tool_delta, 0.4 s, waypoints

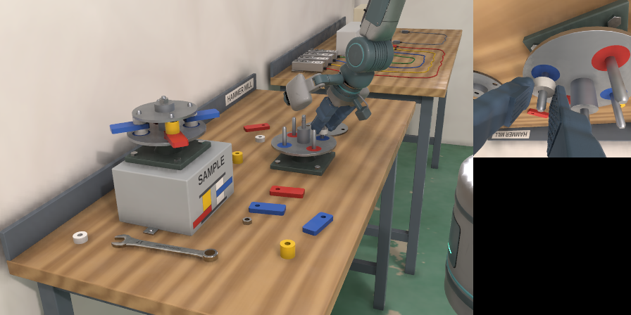R 183 441 1223, -35 80 48, -88 -10 -47, 23. Camera 530, -2 39 92, 100 4 0

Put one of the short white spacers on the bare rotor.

R506499509500500500490
